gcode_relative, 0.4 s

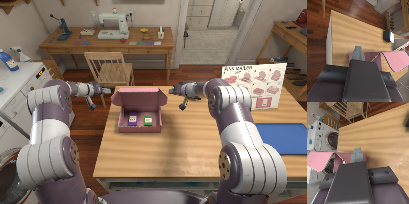R 655 -102 1058, 61 49 -62, 23 -86 -45, 0. L 657 261 1058, 62 -48 -62, -22 -87 45, 0. Base. Head 0 47. Camera 24 1 1649, 68 0 -73, 0 -100 0

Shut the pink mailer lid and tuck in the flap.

T1 G91 G1 X-11.3 Y45.4 Z1.0 A4.9 B-0.6 C3.5 S0.1
T2 G91 G1 X-13.2 Y-42.5 Z0.3 A-4.9 B-1.3 C-4.0 S0.0
